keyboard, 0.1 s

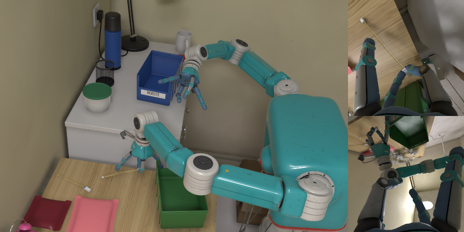R 100 789 1178, -23 35 -91, 42 -81 -42, 24, tips 0 -18 123, 96 0 109, 0 19 123, -96 0 109. L -34 1028 1055, -6 100 -2, -20 1 98, 6, tips 0 9 123, 81 0 119, 0 -10 123, -80 0 119. Camera 1068, 5 59 80, 100 -9 0

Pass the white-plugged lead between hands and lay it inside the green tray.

R> x1 L> x6
